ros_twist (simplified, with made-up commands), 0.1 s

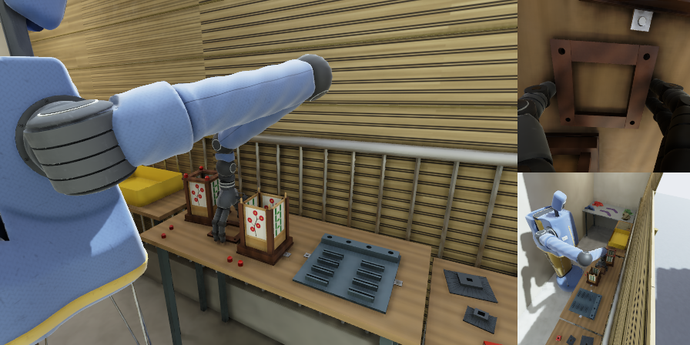R 601 87 12, 0 0 -100, -96 -28 0, 139, tips 0 -83 177, 15 77 178, -15 79 178. Base. Camera -55 -762 595, 67 68 -31, 70 -71 -4

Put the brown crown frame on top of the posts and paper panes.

twist: {linear: {x: 0.004, y: 0.002, z: 0.007}, angular: {x: 0.00, y: 0.00, z: 0.00}}
gripper: {position: 0.120}
thumb: {thumb_x: 0.000, thumb_y: 0.032, thumb_z: 0.007}
index: {index_x: 0.000, index_y: -0.026, index_z: 0.007}
middle: {middle_x: 0.000, middle_y: -0.020, middle_z: 0.007}
cmd_vel: {linear: {x: 0.000, y: 0.000}, angular: {z: 0.00}}
